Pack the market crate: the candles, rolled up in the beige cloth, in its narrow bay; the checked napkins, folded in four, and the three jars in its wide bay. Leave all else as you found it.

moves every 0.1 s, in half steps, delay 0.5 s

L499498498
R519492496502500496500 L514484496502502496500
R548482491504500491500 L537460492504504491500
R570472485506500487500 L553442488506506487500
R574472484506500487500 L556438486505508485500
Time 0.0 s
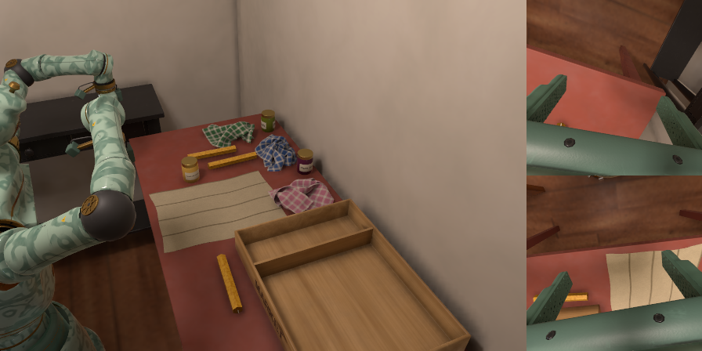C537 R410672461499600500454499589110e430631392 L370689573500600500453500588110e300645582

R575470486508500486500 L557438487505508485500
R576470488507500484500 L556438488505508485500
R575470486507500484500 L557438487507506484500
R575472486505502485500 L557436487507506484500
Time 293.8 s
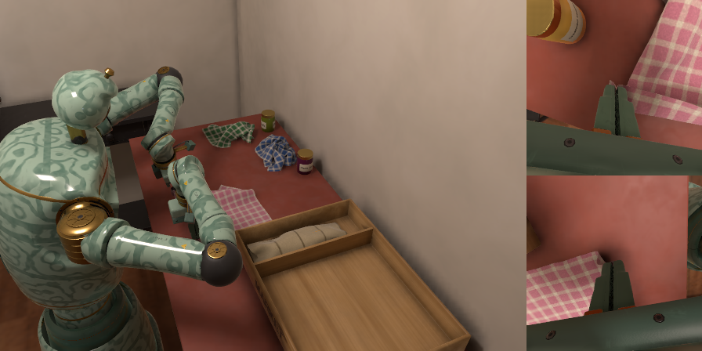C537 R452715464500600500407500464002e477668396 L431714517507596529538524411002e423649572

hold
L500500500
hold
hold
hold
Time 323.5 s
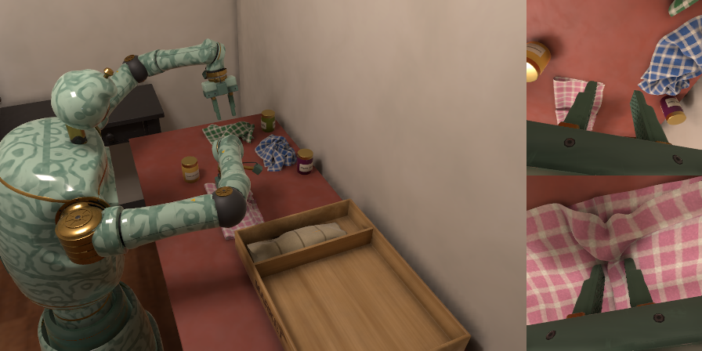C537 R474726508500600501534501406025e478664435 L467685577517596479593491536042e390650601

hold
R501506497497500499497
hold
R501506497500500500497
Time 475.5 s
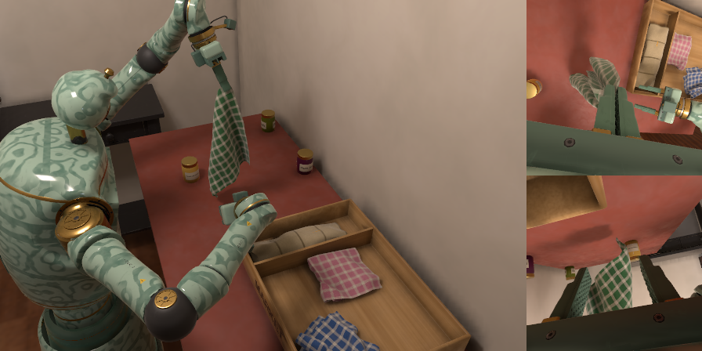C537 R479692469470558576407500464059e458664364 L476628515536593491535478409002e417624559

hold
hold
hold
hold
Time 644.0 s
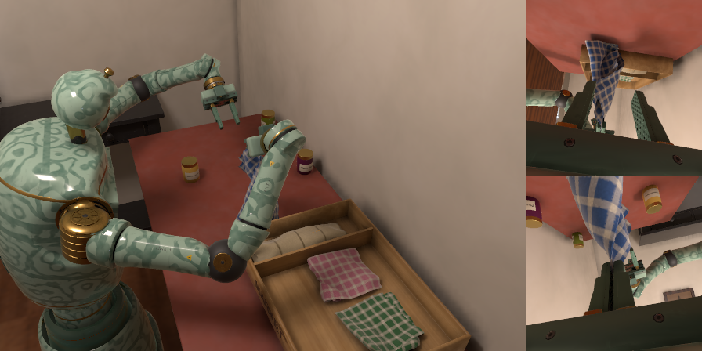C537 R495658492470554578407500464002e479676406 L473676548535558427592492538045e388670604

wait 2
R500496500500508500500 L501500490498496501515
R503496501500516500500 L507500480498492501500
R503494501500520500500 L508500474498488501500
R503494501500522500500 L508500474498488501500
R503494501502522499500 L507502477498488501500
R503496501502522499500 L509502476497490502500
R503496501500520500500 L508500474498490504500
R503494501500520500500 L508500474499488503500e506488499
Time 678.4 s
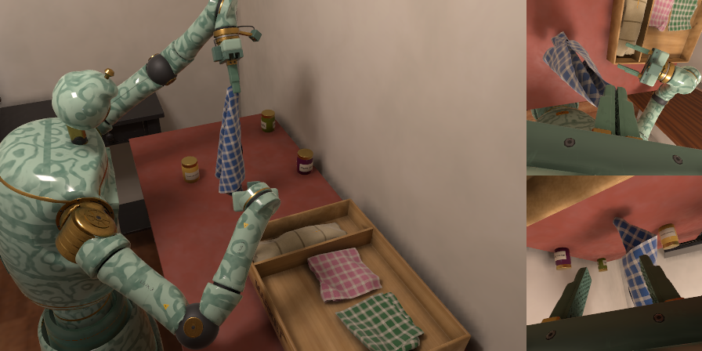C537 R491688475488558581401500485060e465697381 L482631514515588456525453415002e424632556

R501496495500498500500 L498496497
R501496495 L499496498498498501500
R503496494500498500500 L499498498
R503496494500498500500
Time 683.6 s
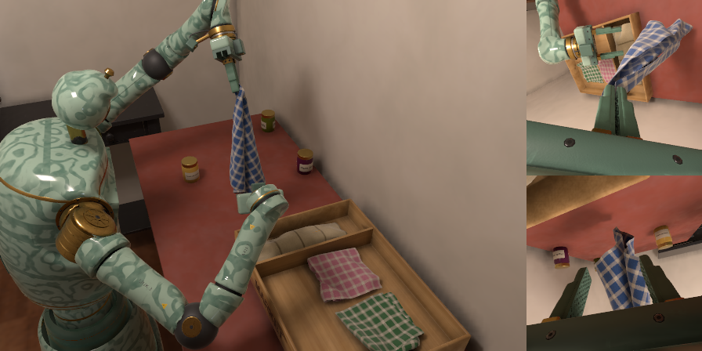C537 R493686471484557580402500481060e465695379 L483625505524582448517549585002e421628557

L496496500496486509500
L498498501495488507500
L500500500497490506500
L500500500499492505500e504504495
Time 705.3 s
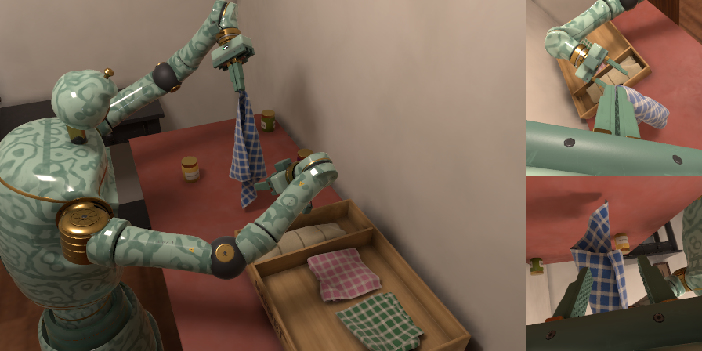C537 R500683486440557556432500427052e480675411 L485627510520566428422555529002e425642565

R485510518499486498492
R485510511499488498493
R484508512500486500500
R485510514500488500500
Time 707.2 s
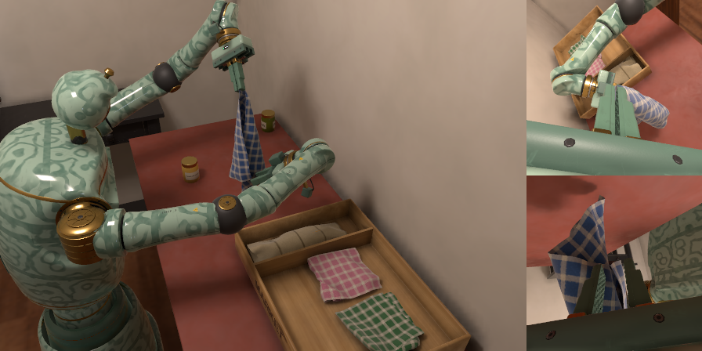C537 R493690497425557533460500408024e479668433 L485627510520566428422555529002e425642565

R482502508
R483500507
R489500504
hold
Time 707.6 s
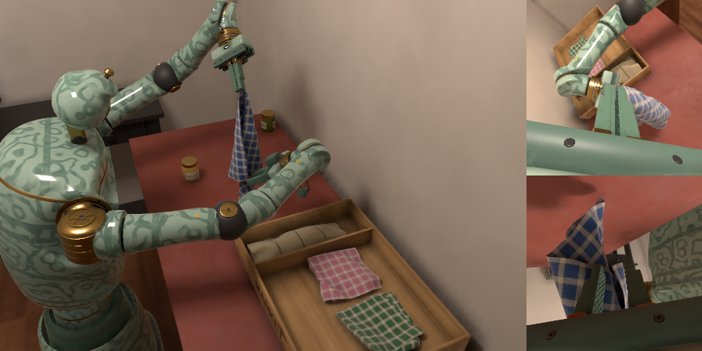C537 R489691499425557532460500408024e479672431 L485627510520566428422555529002e425642565

hold
hold
hold
hold
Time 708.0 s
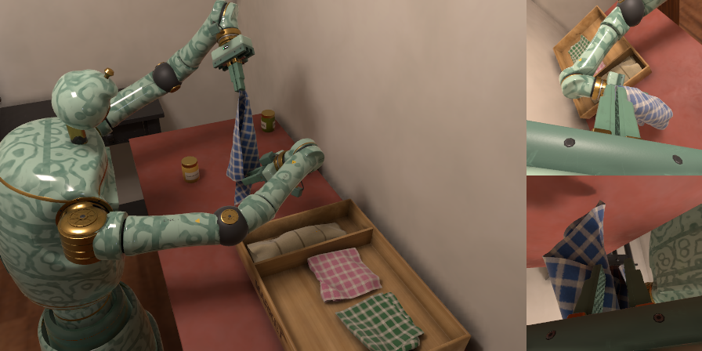C537 R486692501425557532460500408024e479674430 L485627510520566428422555529002e425642565

hold
hold
hold
hold
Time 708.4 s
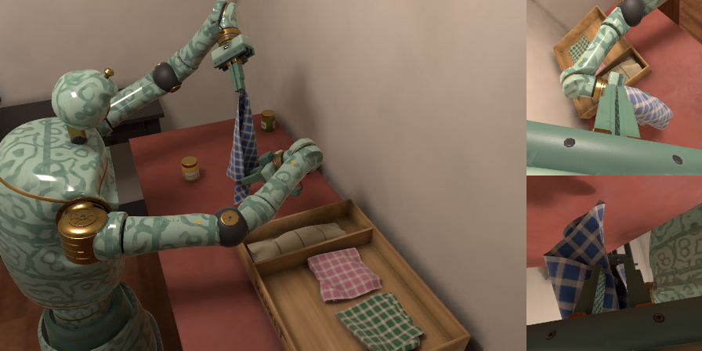C537 R486692501425557533460500408024e479674430 L485627510520566428422555529002e425642565

hold
hold
hold
hold
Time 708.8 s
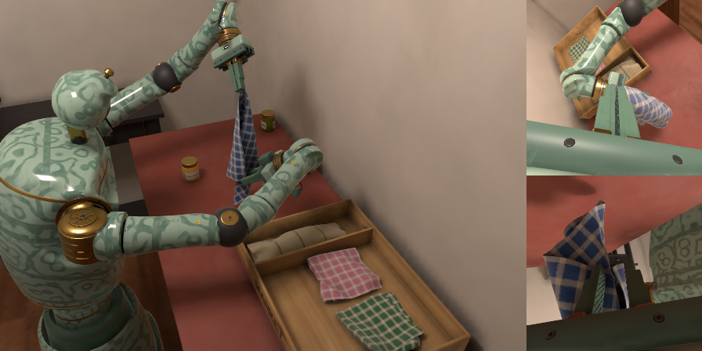C537 R486692501425557533460500408024e479674430 L485627510520566428422555529002e425642565

hold
hold
R493500504500498500500
R489500509500494500500
R488500512
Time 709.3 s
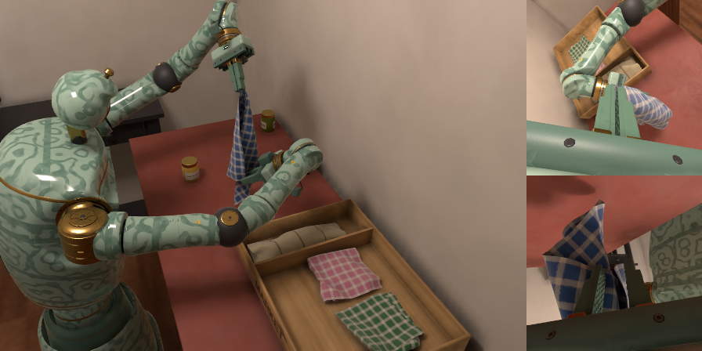C537 R486692501425557532460500408024e479674430 L485627510520566428422555529002e425642565

R488498512499496498500
R487498510500494500500
R487498510500494500500
R487500510500496500500
R488500512500496500500
R488500512500494500500
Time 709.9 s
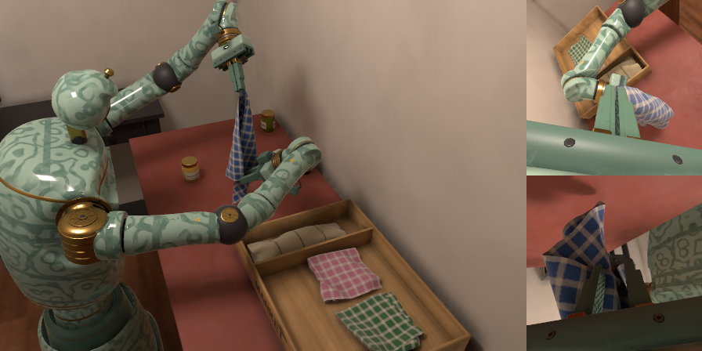C537 R484692503424557530463500407024e479673432 L485627510520566428422555529002e425642565

R487498510
R489500509500496500500
R489500509500496500500
hold
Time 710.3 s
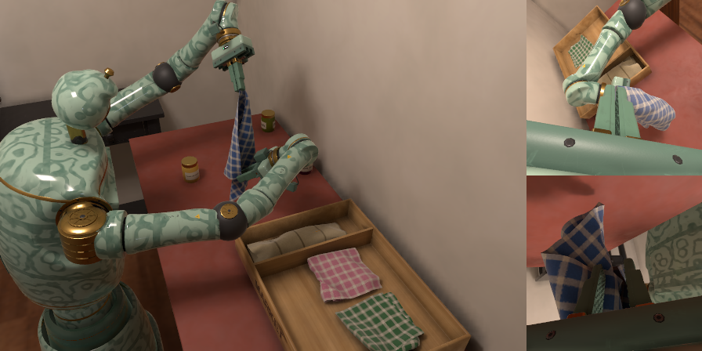C537 R482692505423557527466500406024e479673435 L485627510520566428422555529002e425642565

hold
hold
hold
hold
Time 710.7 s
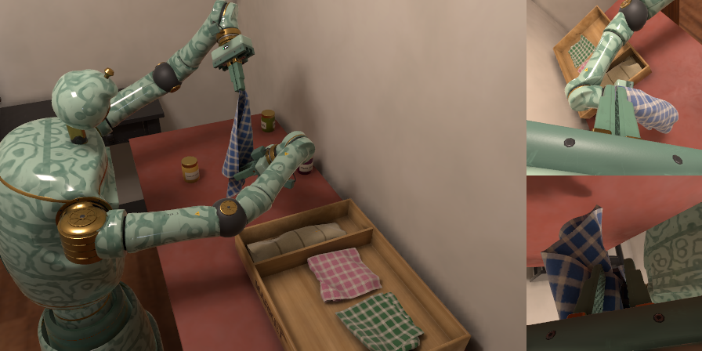C537 R479692507422557525470500405024e478672438 L485627510520566428422555529002e425642565

hold
hold
hold
hold
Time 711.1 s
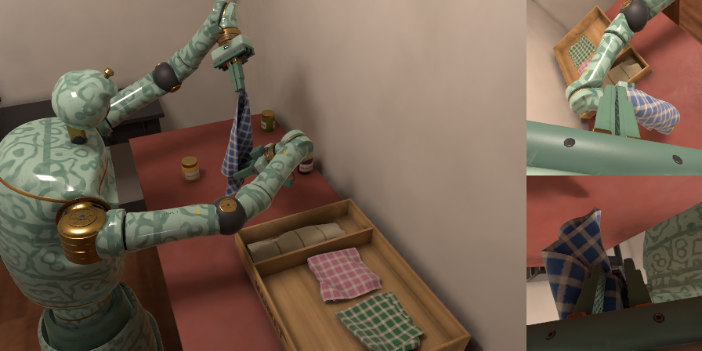C537 R479692507422557524470500405024e478672438 L485627510520566428422555529002e425642565

hold
hold
R493498500500500500520
R486498499
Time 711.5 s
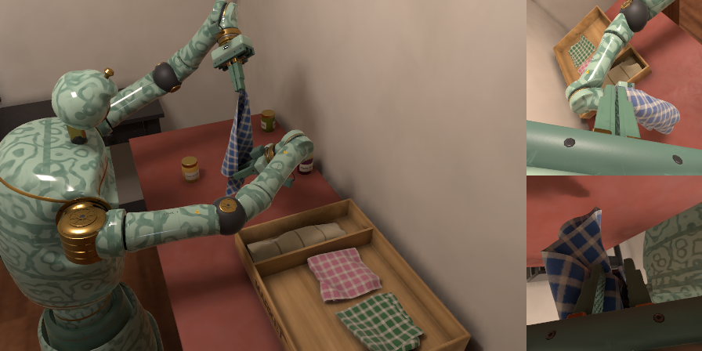C537 R479692507422557524470500405024e478672438 L485627510520566428422555529002e425642565

R483498498
R485498497
R485500497
R485500497
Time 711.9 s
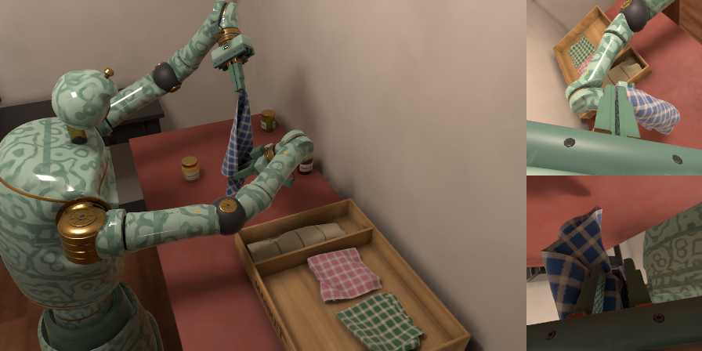C537 R479692507422557524470500405024e478672438 L485627510520566428422555529002e425642565

R485498497
R485498497
hold
hold
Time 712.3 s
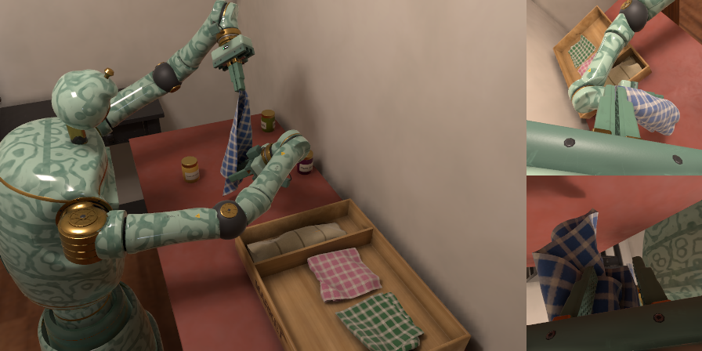C537 R476692507422557524470499405044e478674436 L485627510520566428422555529002e425642565

R497498499
hold
hold
hold
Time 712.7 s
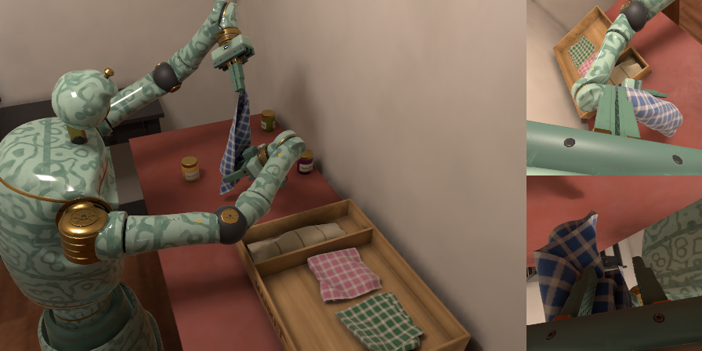C537 R473692507422557524470499405044e478677434 L485627510520566428422555529002e425642565

hold
hold
hold
hold
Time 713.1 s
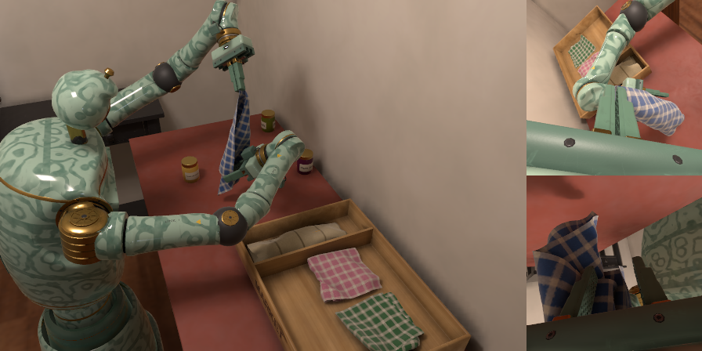C537 R473692507422557524470499405044e478677433 L485627510520566428422555529002e425642565

hold
R500498500502500499497
R500500500
R497500499500500500497
R497500499
R499500498500500500497
hold
R499500498500500500497
hold
R498498501500500500497
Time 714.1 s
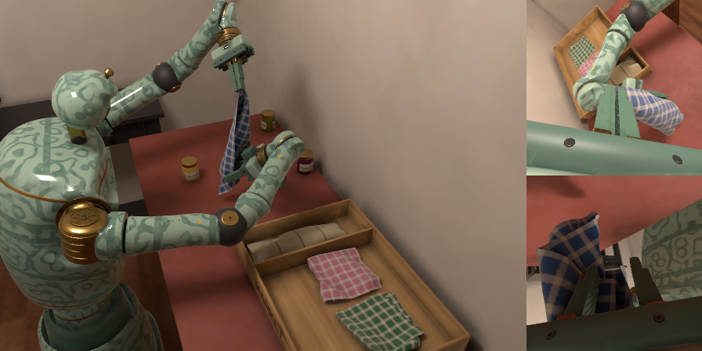C537 R473692507422557524470500405038e478677433 L485627510520566428422555529002e425642565

hold
R497498499500500500497
hold
R499498498500500500497
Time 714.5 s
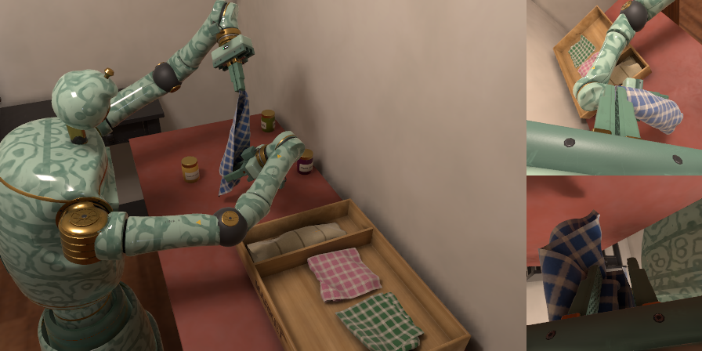C537 R473693507422557524470500405032e478677433 L485627510520566428422555529002e425642565

hold
R500498500500500500497
R498500501
R497500499500500500497
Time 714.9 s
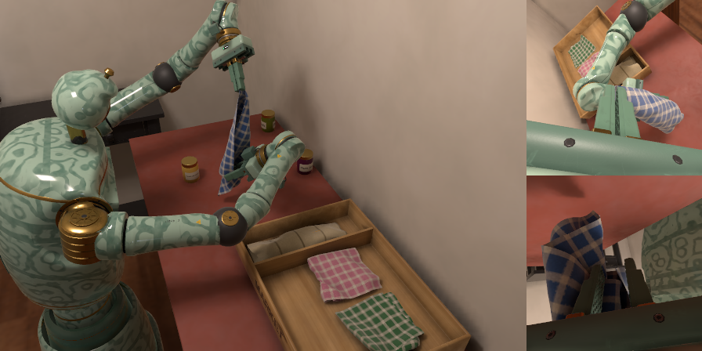C537 R473693507422557524470500405026e478677433 L485627510520566428422555529002e425642565

hold
R499498498500500500497
hold
R498498501499500498497
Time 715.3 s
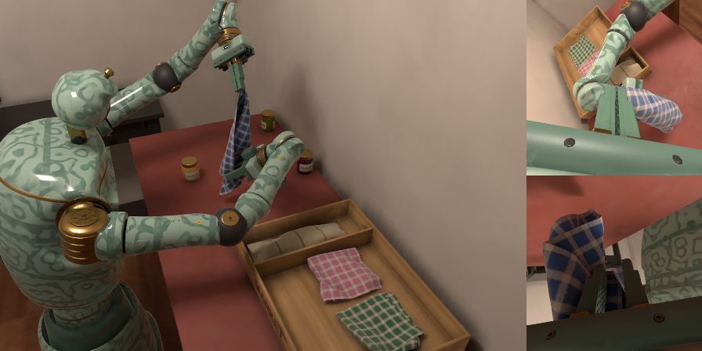C537 R473692507422557524470500405020e478677433 L485627510520566428422555529002e425642565

hold
R498498501502500499497
R499500498
R499500498500500500497
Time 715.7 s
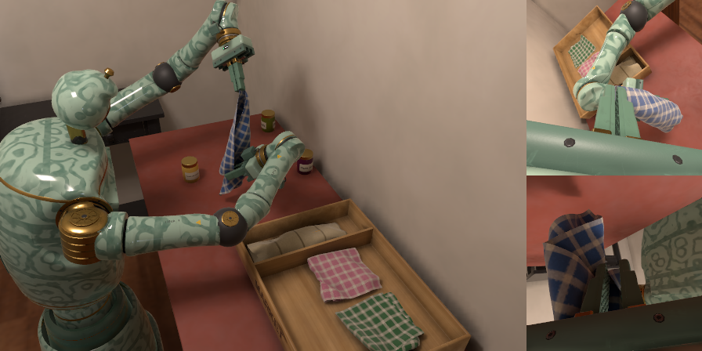C537 R473693507421557524470500405014e478677433 L485627510520566428422555529002e425642565

hold
hold
hold
R499500498
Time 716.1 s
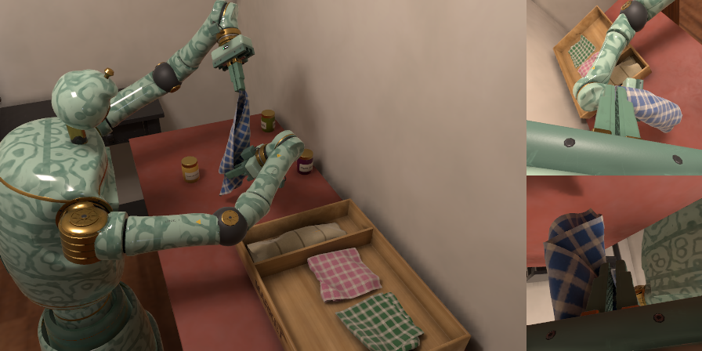C537 R473692507422557524470500405006e479677433 L485627510520566428422555529002e425642565

hold
hold
R499500498
R499502498
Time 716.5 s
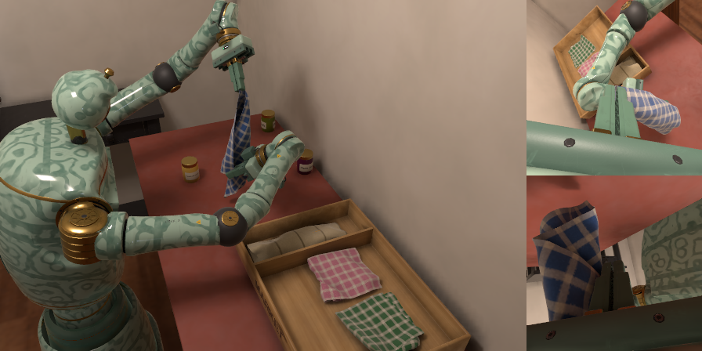C537 R473693507422558524470500405002e479677433 L485627510520566428422555529002e425642565

hold
R497500499
R497500499
hold
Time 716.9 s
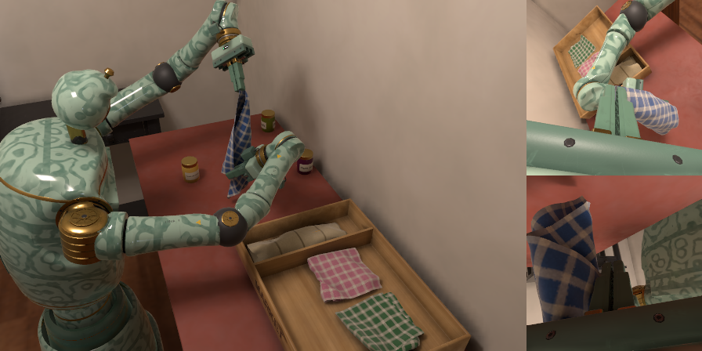C537 R473693507422558524470500405002e479677433 L485627510520566428422555529002e425642565

hold
hold
R499498498500500500497
hold
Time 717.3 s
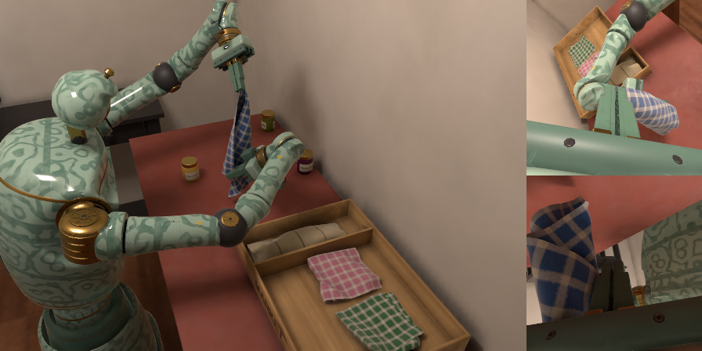C537 R473693506422558524470500404002e479678433 L485627510520566428422555529002e425642565

hold
hold
hold
R508486490498506497500e501502490 L498498504498498501500
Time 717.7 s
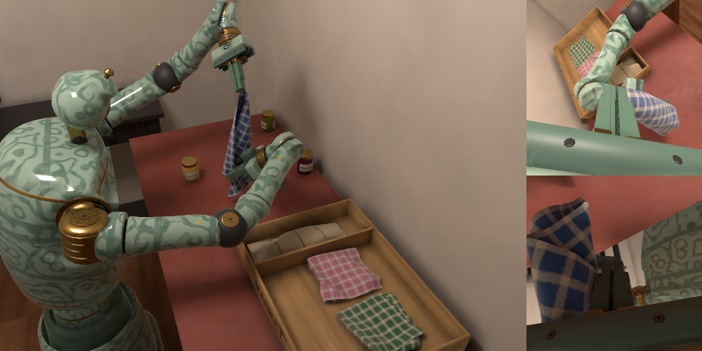C537 R473693506422558524470500405002e479678433 L485627510520566428422555529002e425642565

R519472482499512494500 L498498508499498503500
R525464476498516492500 L496498509499498503500
R525462476498516492500 L498496508499496503500
R525462476496518493500 L499496510499496503500
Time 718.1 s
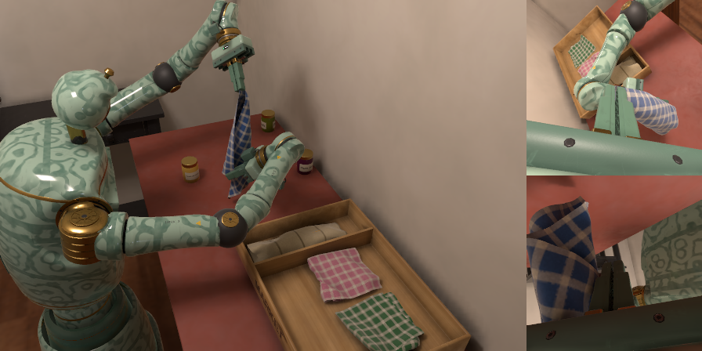C537 R473693506422557524470500405002e479678433 L485627510520566428422555529002e425642565

R525464476496518493500 L497496511499496503500
R524464477498516492500 L496498509498498504500
R524462477497516490500 L497498511498498504500
R526462480495520487500 L498500517498496504500
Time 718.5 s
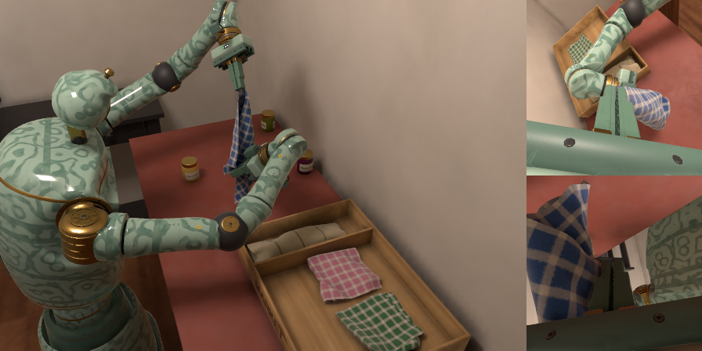C537 R477687502427562531461500408002e480676427 L484627512520566428420554527002e424642566

R528460481493522481500 L499502522499494505500
R528458484491522477500 L498506524497492506500
R528456484491522477500 L496506525496492505500
R528458484492524479500 L496506525498494504500
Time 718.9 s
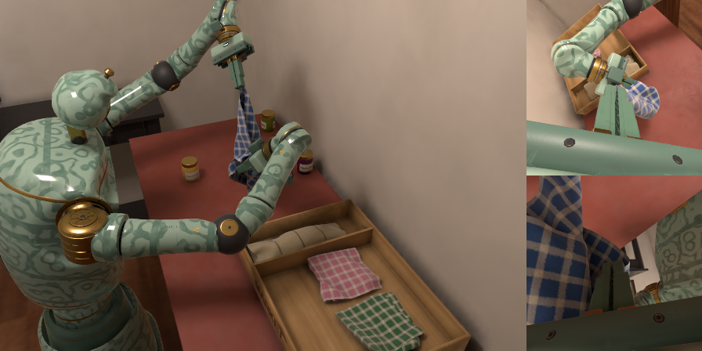C537 R483680497435566537450500413002e480671422 L484627515520566427418552525002e423641567

R529458483492524479500 L499504526499494505500
R528458481491522477500 L500504523497494506500
R528458484491522477500 L499504526497490506500
R523458489489524477500 L497508527495482503500
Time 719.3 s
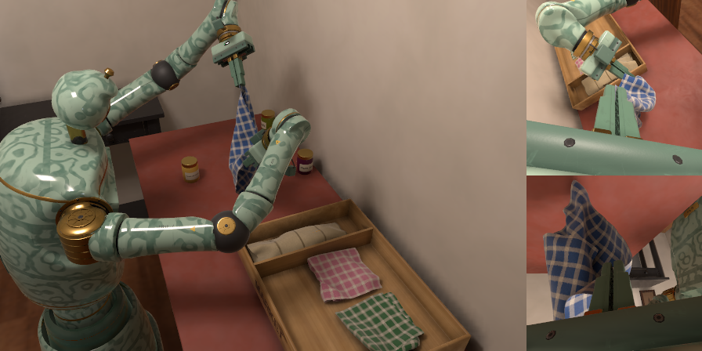C537 R489671494452577542437503422002e480664417 L484628519521565427415549519002e422643570

R521458492483524475500 L499510526492474502500
R520458495480524474500 L498512529490470503500
R520458495480522474500 L499512531490470503500
R520460495480522474500 L500512528492470502500
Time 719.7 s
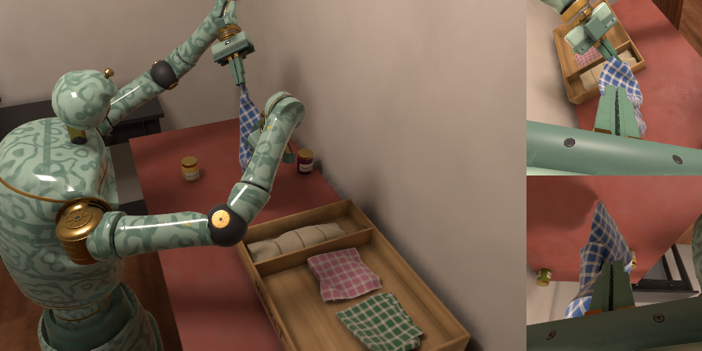C537 R494664490469585544427508432002e479658415 L484629524521565427412546515002e421643572

R520458495480524474500 L502514527492470502500
R519458493480524474500 L500514528492468502500
R518460494481522476500 L500514528492470502500e475528529
R515472498483518480500 L501510522494482501500
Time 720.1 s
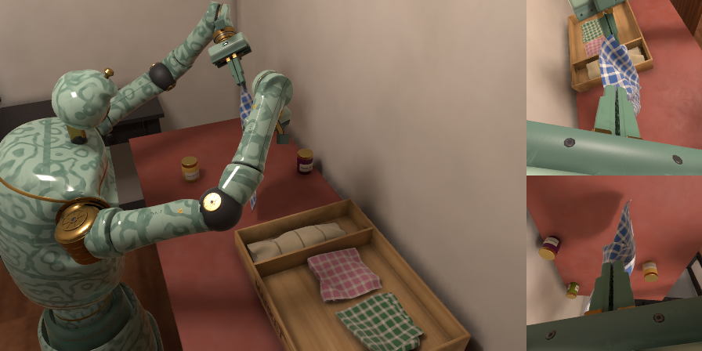C537 R499655489494594535418515445002e476644416 L484632531535561429410544493002e416649582

R513484499485514483500 L506510518497494502500
R514492501486512485500 L506512515499498503500
R512490500487512486500 L506512515499498503500
R510490501486512485500 L505512516
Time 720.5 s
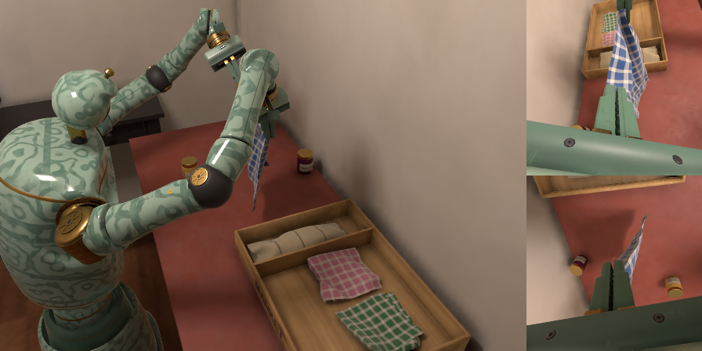C537 R503648488513597522413522455002e473635419 L485635536548559435413541474002e412653588

R510490501488510484500 L505512516499500503500
R510492501487510486500 L506512515
R510492501488510488500e480478521 L505510513499500503500
R505494501492508491500 L502506508
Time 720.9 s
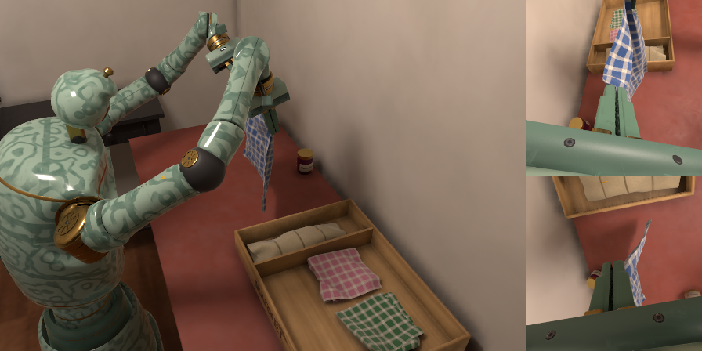C537 R507644488527596508412528462002e468627425 L486638540550558436414539468002e410657590

R500494500
hold
hold
hold
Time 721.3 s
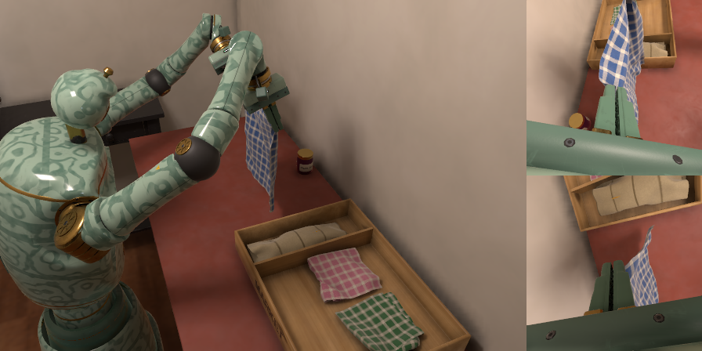C537 R509643488536593497412533466002e465624429 L488640543549558436413537467002e410658590

hold
hold
hold
hold
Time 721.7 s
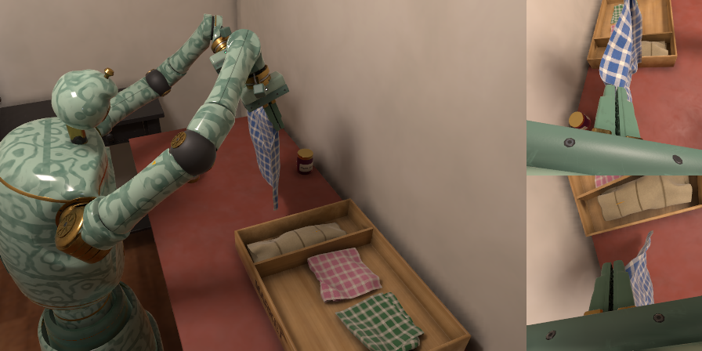C537 R509642488538593496412534467002e464622430 L488641544549559436413537467002e410658590

hold
hold
hold
hold
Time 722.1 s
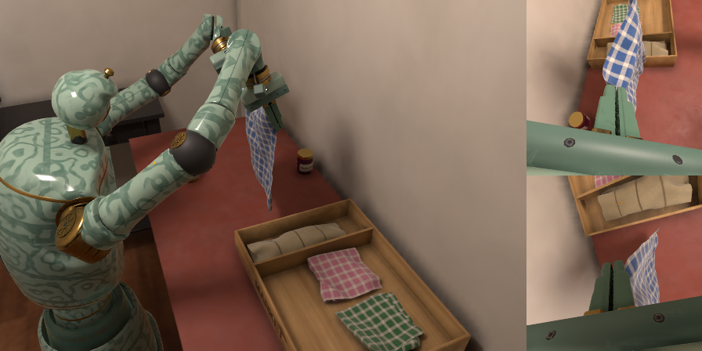C537 R509642488538593496412534467002e464623430 L488641544549558436413537467002e410658590

hold
hold
hold
hold
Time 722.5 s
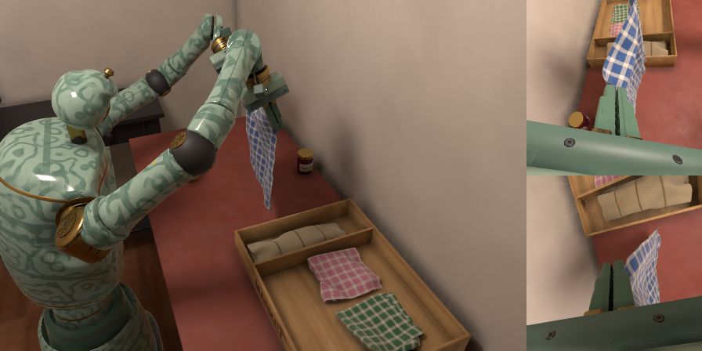C537 R509643488538593496412534467002e464623430 L488641544549558436413537467002e410658590

hold
hold
hold
hold
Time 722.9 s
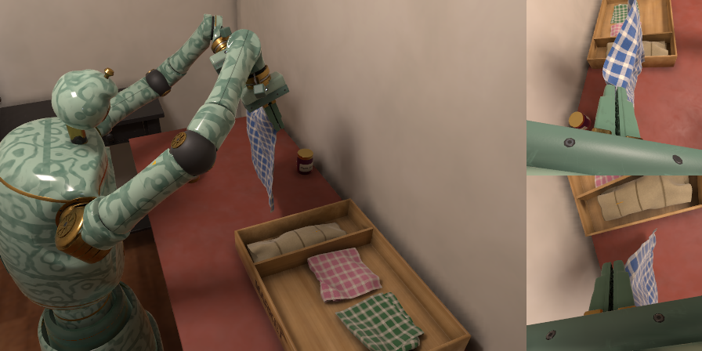C537 R509643488538593496412534467002e464623430 L488641544549558436413537467002e410658590

hold
hold
R500500500 L500500500
R506506499499500498500 L505506504
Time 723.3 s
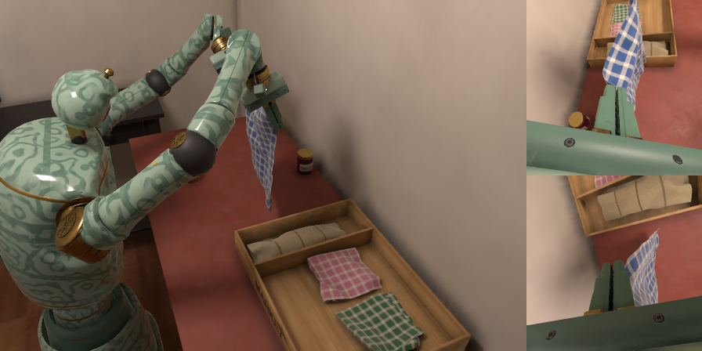C537 R509642488538593496412534467002e464623430 L488641544549558436413537467002e410658590

R512514500498500497500 L510514508501500497500
R516518500499502494500 L512518509
R517518502499502494500 L513518511
R515518503499502494500 L513516511
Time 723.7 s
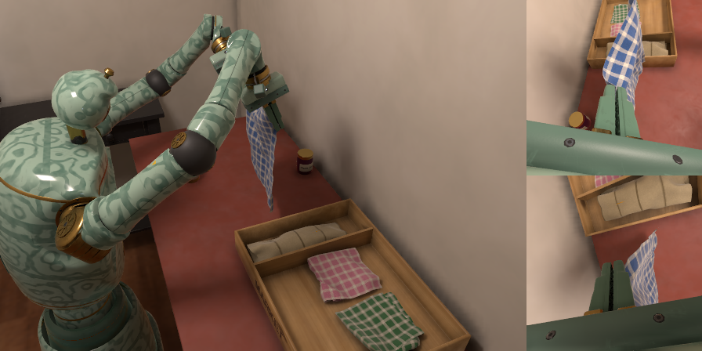C537 R509643488538593496412534467002e464623430 L488641544549558436413537467002e410658590

R515518503 L513516511501500497500
R516518500499502494500 L512518509
R516518500 L512518509501498497500
R514518501497500495500 L512518509
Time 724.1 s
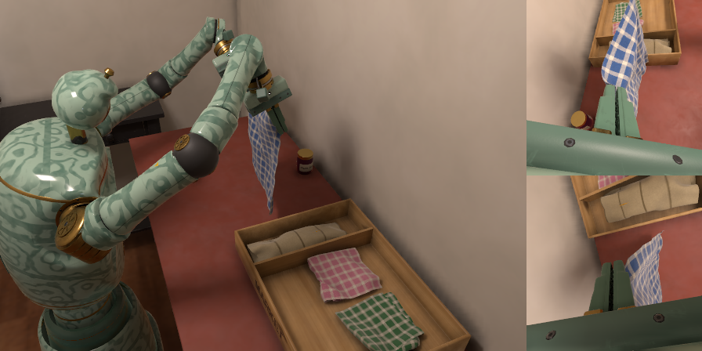C537 R513646488541591494413536467002e466625430 L491644546550558436413538468002e410660590

R514514501497500495500 L511516510501500497500
R510510501 L507510508
hold
hold
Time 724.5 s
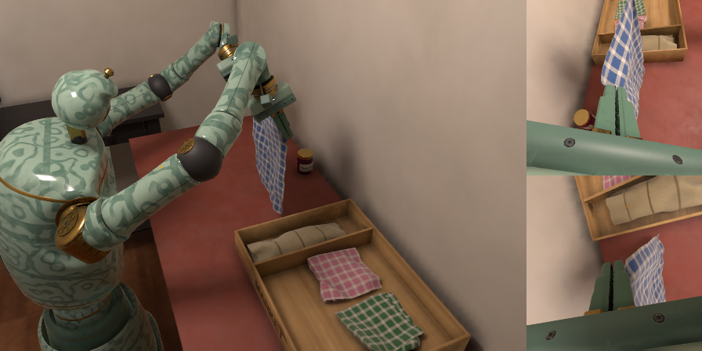C537 R516650489543590493414539467002e467627430 L493648547550558436414539468002e411662590

hold
R497498499
hold
hold
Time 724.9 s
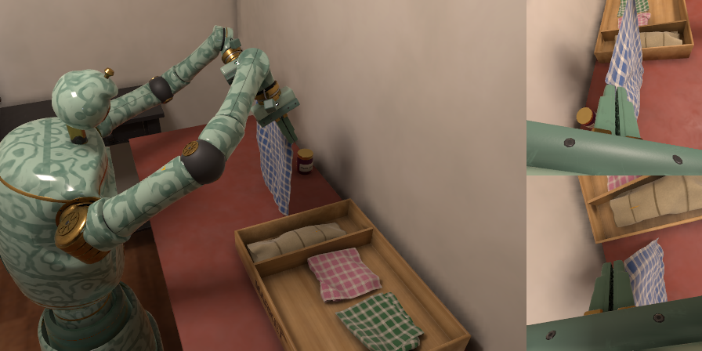C537 R519653489545589491415540467002e468629431 L495651549551557436414541468002e411664590

hold
hold
hold
hold
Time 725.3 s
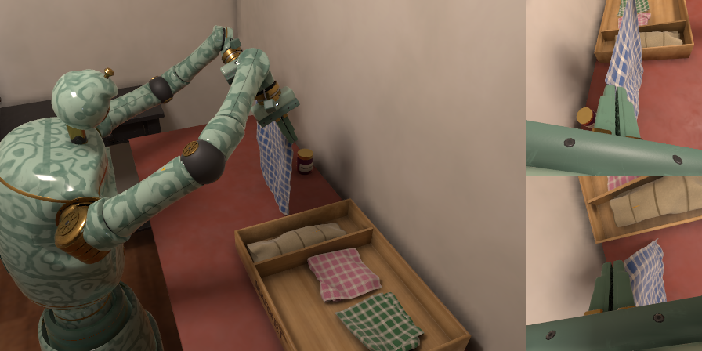C537 R518653489545589491415540467002e468629431 L495651549551557436414541468002e411664590

hold
hold
hold
hold
